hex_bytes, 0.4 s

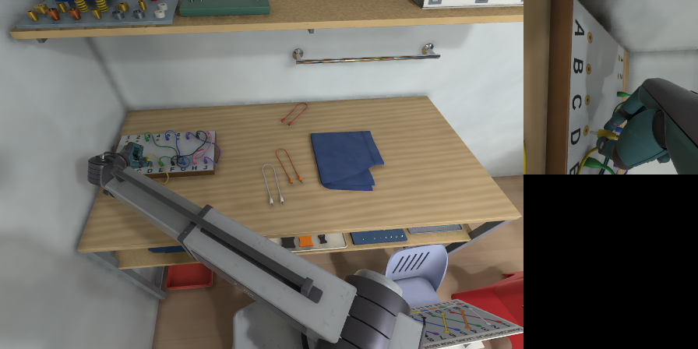R -427 711 595, 52 73 44, -64 0 77, 0, tips 16 39 122, 16 62 122, 7 34 76, -8 29 68, -17 30 61. Base. Head -5 53. Camera 1606, 0 80 60, 100 0 0

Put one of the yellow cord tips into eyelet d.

83280583B7DE7FB822FFF800800800800800800800800800800800800800800800800800800800800
